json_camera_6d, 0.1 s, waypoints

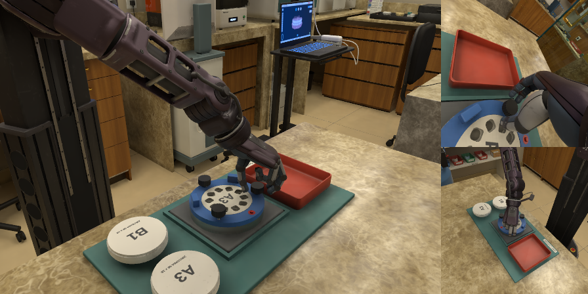R 70 74 659, -2 90 45, 100 -3 9, 34, tips 13 16 104, 20 63 105, 4 62 105, -8 33 52, -18 33 47. Base. Camera 427, 0 -89 -45
{"arm": {"position": [0.070, 0.074, 0.659], "rotation": [-0.096, -0.445, 0.890, 0.995, -0.029, 0.093], "gripper": 0.034, "thumb": [0.013, 0.016, 0.104], "index": [0.020, 0.063, 0.105], "middle": [0.004, 0.062, 0.105], "ring": [-0.008, 0.033, 0.052], "little": [-0.018, 0.033, 0.047]}, "base": [0.000, 0.000, 0.000]}

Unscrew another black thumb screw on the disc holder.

{"arm": {"position": [0.070, 0.074, 0.658], "rotation": [0.490, -0.392, 0.779, 0.872, 0.230, -0.432], "gripper": 0.033, "thumb": [0.012, 0.016, 0.104], "index": [0.020, 0.062, 0.105], "middle": [0.004, 0.062, 0.105], "ring": [-0.008, 0.033, 0.054], "little": [-0.018, 0.033, 0.049]}, "base": [0.000, 0.000, 0.000]}
